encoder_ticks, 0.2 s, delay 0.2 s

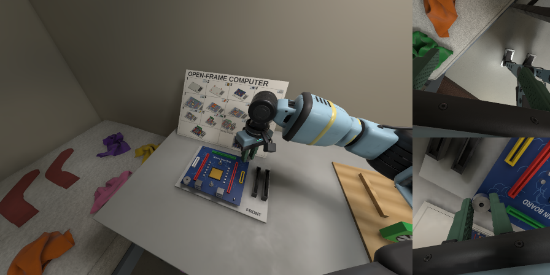R joints 112 44 -78 101 84 -96 -137, 528 -225 48, -1 0 -100, -22 98 1, 24. L joints 126 94 -85 124 -85 98 -150, 358 460 103, -1 0 -100, 0 -100 0, 110. Torso joints 333. Base. Camera 220 -14 442, 74 -13 -66, -17 -99 0
3319,2549,1164,3198,3005,952,493,24,3481,3122,1080,3458,1081,3160,339,110,333,0,0,2048

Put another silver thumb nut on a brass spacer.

3313,2548,1169,3199,3000,951,872,18,3480,3122,1080,3457,1081,3159,339,110,334,0,0,2048
